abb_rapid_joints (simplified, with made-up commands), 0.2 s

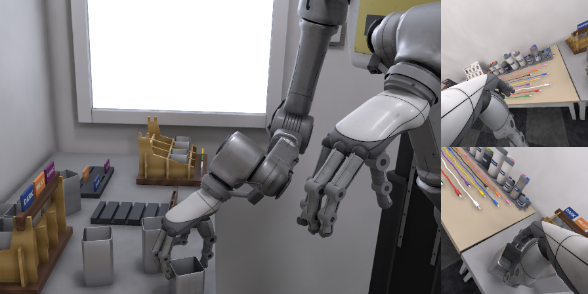R joints 1 11 -41 103 -21 -73 55, 494 -120 72, 0 0 -100, 99 -17 0, 55, tips 13 14 134, 25 86 136, 7 85 136, -11 43 71. L joints 7 -2 -17 144 -12 -115 11, 445 200 322, 0 0 -100, -100 0 0, 104, tips 9 10 133, 25 -112 135, 6 -113 135, -11 -113 131. Torso joints 874. Base. Camera 852 540 560, -51 -80 -31, -85 53 4
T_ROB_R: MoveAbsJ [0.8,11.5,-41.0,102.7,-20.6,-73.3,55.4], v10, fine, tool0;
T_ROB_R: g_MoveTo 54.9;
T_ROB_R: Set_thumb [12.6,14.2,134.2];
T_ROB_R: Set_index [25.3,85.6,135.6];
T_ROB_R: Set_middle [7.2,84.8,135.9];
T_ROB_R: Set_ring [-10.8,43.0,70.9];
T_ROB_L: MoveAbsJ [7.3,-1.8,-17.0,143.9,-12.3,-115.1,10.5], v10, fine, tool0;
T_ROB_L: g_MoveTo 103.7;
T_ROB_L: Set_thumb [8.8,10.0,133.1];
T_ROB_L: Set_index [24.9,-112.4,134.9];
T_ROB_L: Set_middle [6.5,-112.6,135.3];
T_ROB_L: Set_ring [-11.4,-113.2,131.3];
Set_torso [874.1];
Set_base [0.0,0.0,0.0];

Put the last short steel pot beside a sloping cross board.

T_ROB_R: MoveAbsJ [0.8,11.5,-41.0,102.8,-20.6,-73.3,55.4], v10, fine, tool0;
T_ROB_R: g_MoveTo 53.7;
T_ROB_R: Set_thumb [12.6,13.0,134.2];
T_ROB_R: Set_index [25.3,80.6,135.6];
T_ROB_R: Set_middle [7.2,84.9,135.7];
T_ROB_R: Set_ring [-10.8,43.2,70.6];
Set_base [-0.2,0.0,0.0];
